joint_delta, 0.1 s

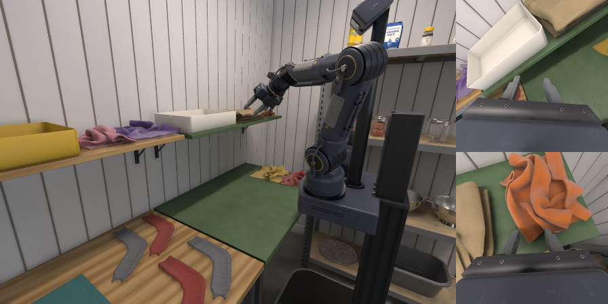R joints 21 12 22 83 -35 53 18, 560 -350 462, 56 -12 -82, -21 -98 0, 52. L joints -23 -15 13 117 -48 52 9, 401 160 508, 76 0 -65, -42 -76 -49, 49. Torso joints 591. Base. Camera -89 1035 585, 56 -79 -27, -82 -58 1

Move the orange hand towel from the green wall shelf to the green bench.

R500504498502497494502500
